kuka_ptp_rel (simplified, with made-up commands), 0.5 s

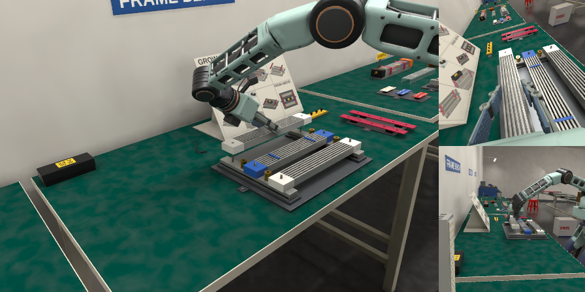R joints -27 70 -15 54 -34 79 -58, 647 12 898, -1 -78 -63, -100 -1 2, 49. Torso joints 372. Base. Camera -24 723 1302, 71 -56 -43, -63 -77 -5

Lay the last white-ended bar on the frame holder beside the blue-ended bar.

PTP_REL {A1 -0.22, A2 1.78, A3 -0.26, A4 -0.63, A5 -0.25, A6 -0.95, A7 1.66}
GRIP(38.4)
